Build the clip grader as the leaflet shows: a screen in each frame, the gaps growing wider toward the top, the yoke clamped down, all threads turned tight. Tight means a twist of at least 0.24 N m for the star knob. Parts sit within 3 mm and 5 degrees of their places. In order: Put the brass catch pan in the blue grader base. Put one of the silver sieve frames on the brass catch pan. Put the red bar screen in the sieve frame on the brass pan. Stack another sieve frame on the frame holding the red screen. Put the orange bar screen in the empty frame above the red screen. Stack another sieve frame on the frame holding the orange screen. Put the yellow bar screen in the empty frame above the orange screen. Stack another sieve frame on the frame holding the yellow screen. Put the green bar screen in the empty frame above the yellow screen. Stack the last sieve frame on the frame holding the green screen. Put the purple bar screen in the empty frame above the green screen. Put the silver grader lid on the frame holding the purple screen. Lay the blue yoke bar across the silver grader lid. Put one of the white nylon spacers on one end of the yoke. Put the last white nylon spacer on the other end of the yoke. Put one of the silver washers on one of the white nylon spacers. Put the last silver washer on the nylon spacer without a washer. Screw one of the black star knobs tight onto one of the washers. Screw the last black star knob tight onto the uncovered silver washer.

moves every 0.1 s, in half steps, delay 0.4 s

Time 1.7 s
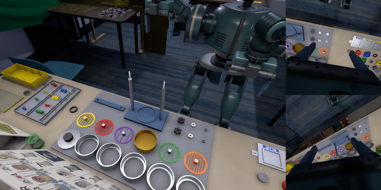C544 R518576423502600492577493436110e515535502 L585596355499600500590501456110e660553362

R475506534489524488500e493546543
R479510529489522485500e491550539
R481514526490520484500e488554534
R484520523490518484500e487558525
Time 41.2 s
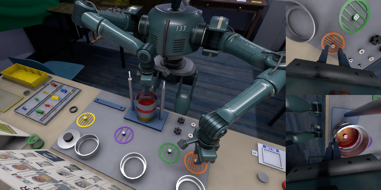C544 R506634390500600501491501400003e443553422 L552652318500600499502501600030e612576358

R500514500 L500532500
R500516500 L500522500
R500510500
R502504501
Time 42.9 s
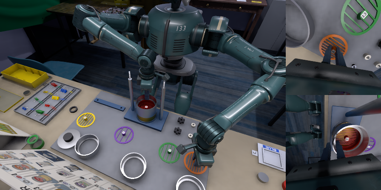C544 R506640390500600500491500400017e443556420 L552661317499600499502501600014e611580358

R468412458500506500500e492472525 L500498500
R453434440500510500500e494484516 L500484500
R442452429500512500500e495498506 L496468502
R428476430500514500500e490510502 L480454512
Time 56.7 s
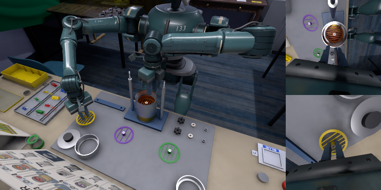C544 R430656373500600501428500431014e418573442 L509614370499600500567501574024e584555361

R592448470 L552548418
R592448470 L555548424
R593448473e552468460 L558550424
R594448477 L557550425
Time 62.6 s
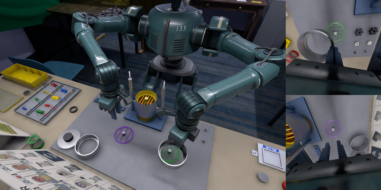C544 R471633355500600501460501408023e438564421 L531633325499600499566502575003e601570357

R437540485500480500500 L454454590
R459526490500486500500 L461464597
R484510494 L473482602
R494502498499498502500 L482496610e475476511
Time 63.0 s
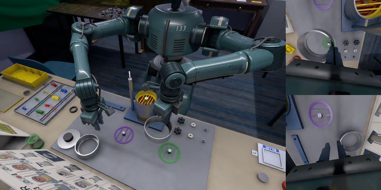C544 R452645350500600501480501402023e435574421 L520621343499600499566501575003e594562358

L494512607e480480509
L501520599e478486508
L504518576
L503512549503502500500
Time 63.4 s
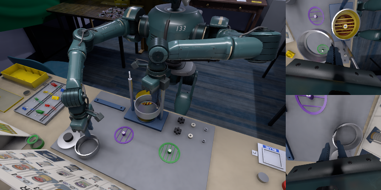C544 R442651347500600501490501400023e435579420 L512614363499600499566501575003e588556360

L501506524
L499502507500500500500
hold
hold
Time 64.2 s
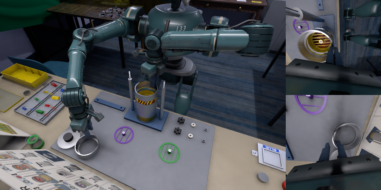C544 R442651347500600501490501400023e435579420 L511618387499600500567500574003e582553362

L500520497
L498520499
L499514502
L500516500
L500516500
L500512500
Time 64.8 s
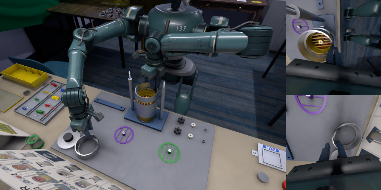C544 R442651347500600501490501400023e435579420 L511621387499600500567500575003e582554361

hold
hold
hold
L500500500500500500514
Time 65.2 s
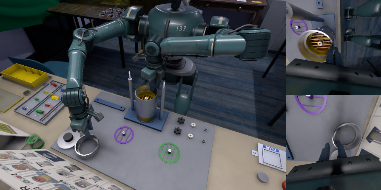C544 R442651347500600501490501400023e435579420 L511624387499600500567500575003e581556361

hold
hold
hold
hold
hold
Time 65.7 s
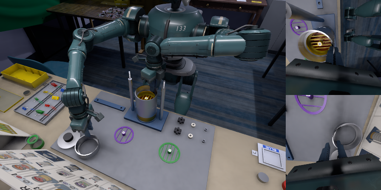C544 R442651347500600501490501400023e435579420 L511624387499600500567501575008e581556361

L500486500
L500470497
L499446486
L499430470500498500513
L496436442500490500500
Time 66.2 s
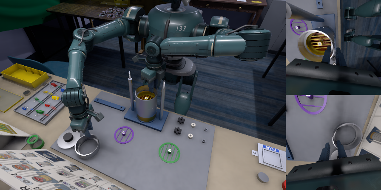C544 R442651347500600501490501400023e435579420 L511624387499600500567501575017e581556361

L495462421501480498500e513492503
L495490402501476498500e510502498
L498510399500478500500
L505530403498476499500
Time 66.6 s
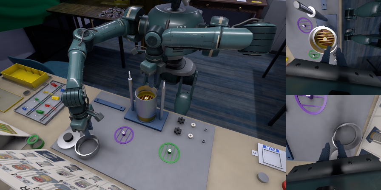C544 R442651347500600501490501400023e435579420 L511613384499600500566501575019e584552362

L513544409497474500500
L519560420499472502500
L526570431500470500500
L532578443498472499500
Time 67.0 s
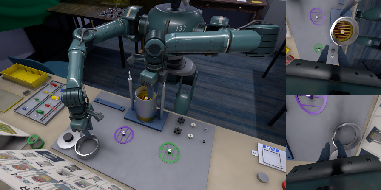C544 R442651347500600501490501400023e435579420 L510610362499600501553500585030e586553361

L535582448497472500500
L537582453499472502500
L537582453500474500500
L534580456500474500500e515534494
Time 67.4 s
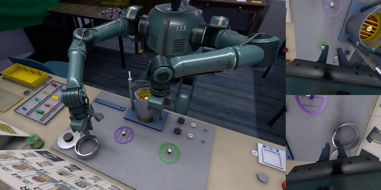C544 R442651347500600501490501400023e435579420 L515623346499600500533500594030e589560358

L533576457498476499500e511530496
L524556468497482500500e505524497
L515536479499488502500
L506516489
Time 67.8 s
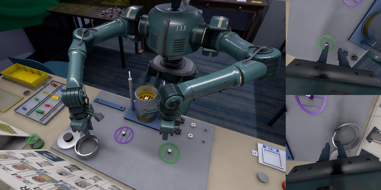C544 R442651347500600501490501400023e435579420 L521639336499600500516500599030e593569356

L503504497500498500500
hold
hold
hold
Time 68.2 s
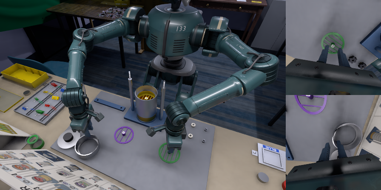C544 R442651347500600501490501400023e435579420 L527652329499600499502501600030e595575355

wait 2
L500510500
L500522500500500500494
L500534500
L498538499
L500532500
L500522500
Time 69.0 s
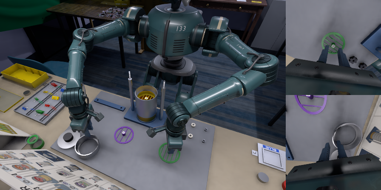C544 R442651347500600501490501400023e435579420 L527652329499600499502501600030e595575355

L500510500
hold
hold
L500500500500500500476
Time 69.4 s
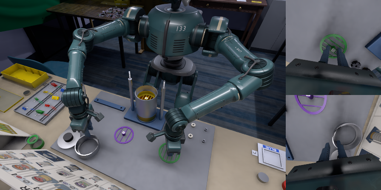C544 R442651347500600501490501400023e435579420 L527660329499600499502501600024e594579355

hold
hold
hold
hold
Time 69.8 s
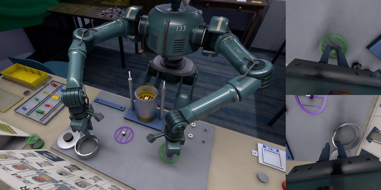C544 R442651347500600501490501400023e435579420 L527661329499600499502501600024e593580355

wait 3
L500484500
L499466502
L486440507
L472422515
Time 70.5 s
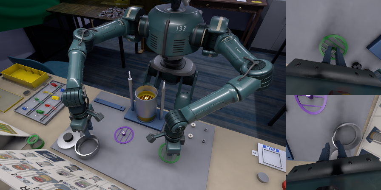C544 R442651347500600501490501400023e435579420 L527661329499600499502501600014e593580355

L461410522
L458408525
L457406527e471450510
L459408528
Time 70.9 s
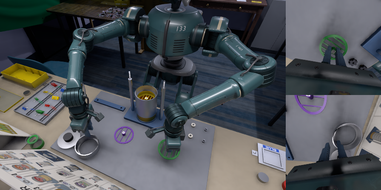C544 R442651347500600501490501400023e435579420 L525652330499600499502501600014e594577355

L457414540
L459422552
L463436570
L468452585
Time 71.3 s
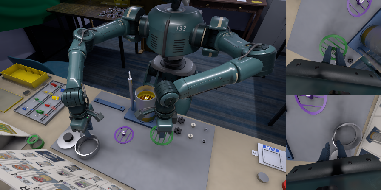C544 R442651347500600501490501400023e435579420 L517635335499600499502501600014e589567357

L478472596
L484484601e486470514
L485490602
L485492594
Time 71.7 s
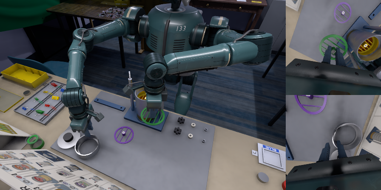C544 R442651347500600501490501400023e435579420 L508617348499600499502501600014e584558359

L490496572
L495498547
L498498522
hold
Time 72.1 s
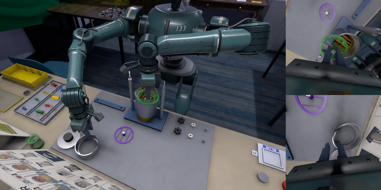C544 R442651347500600501490501400023e435579420 L504613369499600499502501600014e580552362

hold
hold
hold
hold
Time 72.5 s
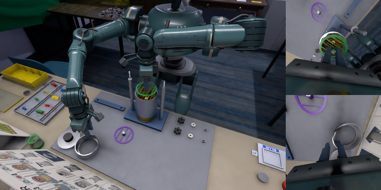C544 R442651347500600501490501400023e435579420 L503613378499600499502501600014e578550364

hold
R502510501 L500512500
R503522500500500500489 L500524500
R503534500 L500524500
R500536500 L500516500
R500530500 L500512500
R500522500 L500514500
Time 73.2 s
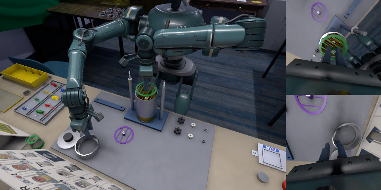C544 R442651347500600501490501400023e435579420 L503614378499600499502501600014e578550364

R500510500 L500524500
L500532500
L500530500
R500500500 L500520500
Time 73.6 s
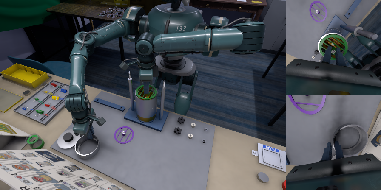C544 R443658347500600501490501400012e436583419 L503617378499600500502500600014e577552363

L500510500
hold
hold
R500502500500498500488 L500502500500500500512
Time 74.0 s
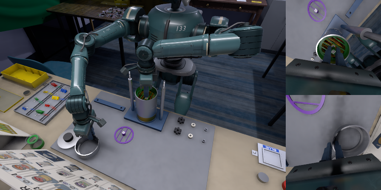C544 R443660347500600501490501400012e436584419 L503623378499600500502500600014e576555362

hold
R500500500500500500500
hold
hold
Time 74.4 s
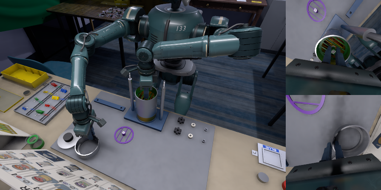C544 R443660347500600501490501400011e436584419 L503624378499600500502500600014e576555362

hold
R500484500 L501484498
R503464503e496474505 L502466494500498500506
R519440511e490454512 L509446479500490500500
R539424522 L518434460500482500500
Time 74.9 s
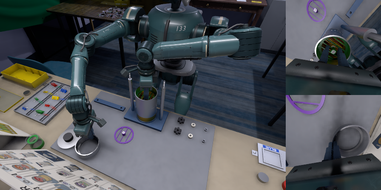C544 R443660347500600501491501400003e436584419 L503625378499600500502500600026e576555362

R558420530 L527432445500474500500e538472508
R567424538 L537444437500468500500e543476507
R573426540 L548464439501464498500
R575428541500500497500 L557484446500464500500
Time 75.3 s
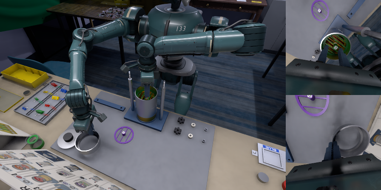C544 R445651349499600501491501400003e435579420 L504616375499600499497500600032e578553362

R575428541 L564508457498464499500
R574426543 L572528466498464499500
R574426543 L579546474500464500500
R575428541 L583556478500466500500
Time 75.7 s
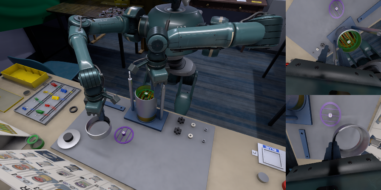C544 R457637356499600501491500400003e432567425 L511607364499600500477500597032e588548364

R576432543e522452505 L583560481500466500500e573524506
R577440548e523452506 L582562482501464498500e572524510
R581456556e522460505 L578564484500464500500
R583474563e522470502 L570572485498466499500
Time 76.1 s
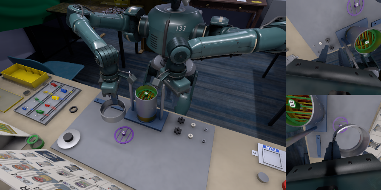C544 R475620366500600500491500400003e433558428 L529613355499600499449500586032e602551363

R580494566e521476499 L554576488498466499500
R570512566e521482497 L540584492501464498500
R552516551 L525590495500466500500
R534514534 L513590497500468500500
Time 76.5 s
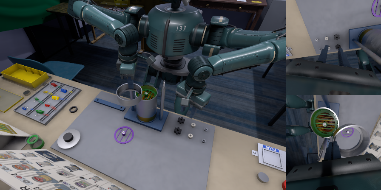C544 R491609377499600500491500400003e437548430 L546627351499600499428500570032e618557365

R516508516 L506570499500476500500
L503544500500484500500e501532493
L500520500e501524496
Le501510498
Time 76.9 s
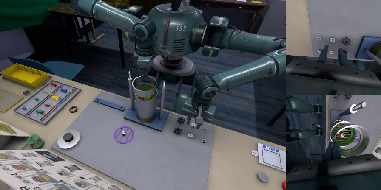C544 R504610388499600500491500400003e442544429 L553642349500600499415500552032e624565365

hold
hold
hold
hold
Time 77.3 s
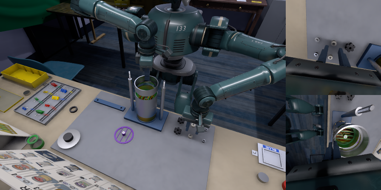C544 R506612390500600500491500400003e442544429 L554653349500600500409500541032e623571363

hold
R500510500
R500522500
R500522500
R500516500
R500514500
R500516500
R500512500
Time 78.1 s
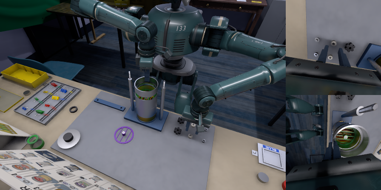C544 R506614390500600500491500400003e442545428 L554653349500600500409500541032e623571363

hold
hold
R500502500500500500514
hold
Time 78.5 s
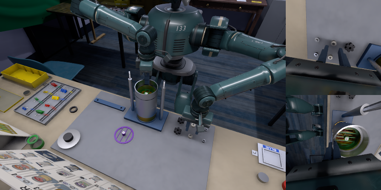C544 R505617390500600500491500400003e442546427 L554653349500600500409500541032e623571363

hold
hold
hold
hold
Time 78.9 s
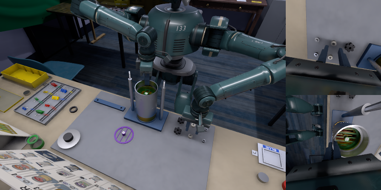C544 R506618390499600500491500400003e442546427 L554653349500600500409500541032e623571363

R500482500
R498464499500500500513
R489442488500502500500
R475436474500506500500
R456454450500514500500e494492513
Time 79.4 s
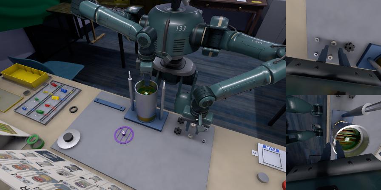C544 R506618390499600500491500400017e442546427 L554653349500600500409500541032e623571363

R438484431500522500500e493504502
R431514420500526500500e493520489
R434536420500526500500e497530479
R443556424500528500500
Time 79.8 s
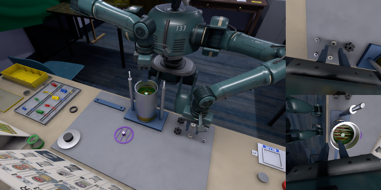C544 R503608388499600500489500401030e441544430 L554653349500600500409500541032e623571363

R451570428499532502500
R463582435499532502500
R470590442499532502500
R476598451499532502500
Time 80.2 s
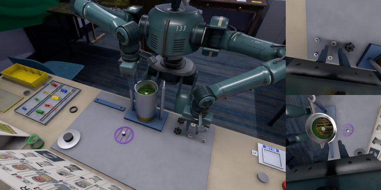C544 R491607374500600500474500403030e440547428 L554653349500600499409500541032e623571363

R481602461500532500500
R488604474500530500500
R494602485497528500500e511548478
R498578493497522500500e509530486
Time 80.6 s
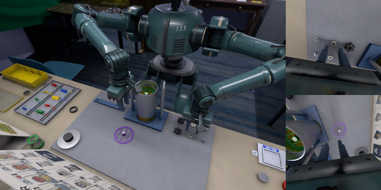C544 R482622360500600501453501412030e442557421 L554653349500600499409500541032e623571363

R501550498500514500500
R500524500
R500510500499502502500
R500500500
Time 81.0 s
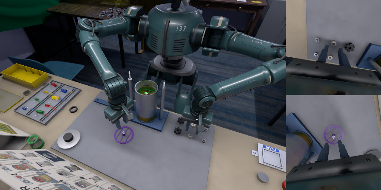C544 R478646352500600501432500426030e444568415 L554653349500600500409500541032e623571363

hold
hold
hold
hold
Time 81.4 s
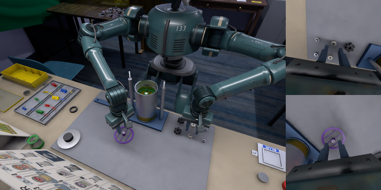C544 R478653352500600501428500431030e445571414 L554653349500600500409500541032e623571363

R500510500
R502522501501500498494
R503534500
R501538498
R500532500
R499522502
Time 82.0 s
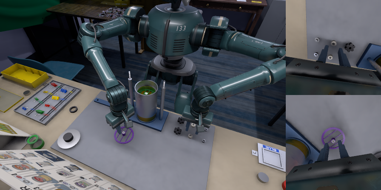C544 R478654352499600500428500431030e445571414 L554653349500600500409500541032e623571363

hold
hold
R500500500
R500500500500500500476
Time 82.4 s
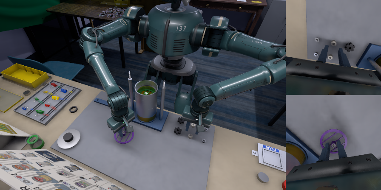C544 R479661352500600501428501431024e446576412 L554653349500600500409500541032e623571363

hold
hold
hold
hold
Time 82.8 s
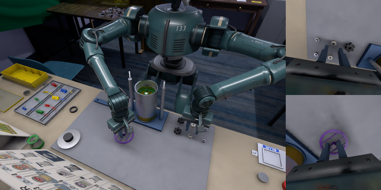C544 R479662352500600501428500431024e446576412 L554653349500600500409500541032e623571363

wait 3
R500486500
R500468500
R504440501
R509418505
R513402506
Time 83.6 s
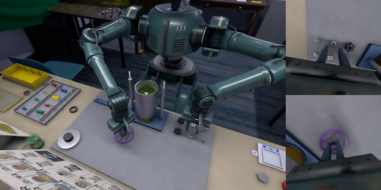C544 R479662352500600501428500431014e446576412 L554653349500600500409500541032e623571363

R514400509500500500500
R512398507
R514398509e507446516
R516398508e510448516
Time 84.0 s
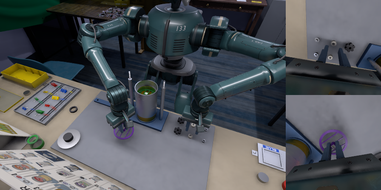C544 R479651352500600501428500431014e445570414 L554653349500600500409500541032e623571363

R519400511e512450517
R528408523
R541418539
R552444556
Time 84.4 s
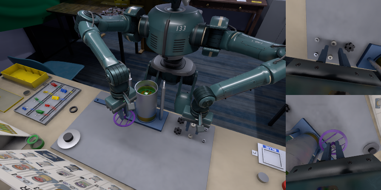C544 R482629354499600500428500431014e445559418 L554653349500600500409500541032e623571363

R562468569
R564492574
R560502568e507474516
R545506553
